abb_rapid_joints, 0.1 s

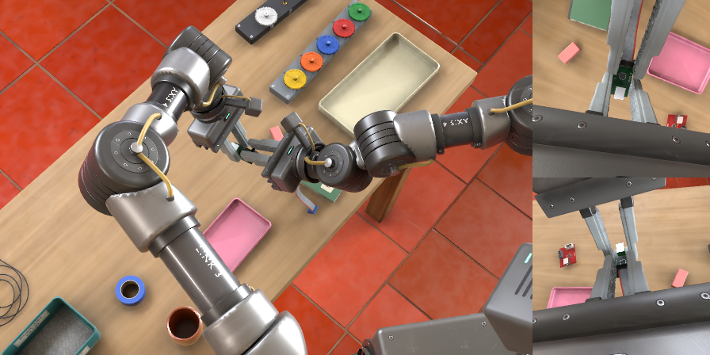R joints 87 -11 -100 85 -33 -38 -65, 540 264 128, 52 64 -56, 79 -61 4, 16. L joints 107 35 -122 80 -65 39 8, 558 287 108, -21 -32 -92, -79 62 -4, 24. Torso joints 655. Camera -38 358 1314, 40 -9 -91, -15 -99 2
T_ROB_R: MoveAbsJ [87.3,-11.2,-100.0,85.1,-33.4,-37.6,-64.5], vmax, fine, tool0;
T_ROB_R: g_MoveTo 16.1;
T_ROB_L: MoveAbsJ [106.8,35.3,-121.7,80.2,-65.0,39.1,8.1], vmax, fine, tool0;
T_ROB_L: g_MoveTo 23.8;
Set_torso [655.1];

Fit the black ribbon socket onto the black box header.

T_ROB_R: MoveAbsJ [87.2,-11.2,-100.0,85.2,-33.3,-37.7,-64.6], vmax, fine, tool0;
T_ROB_R: g_MoveTo 0.1;
T_ROB_L: g_MoveTo 0.1;
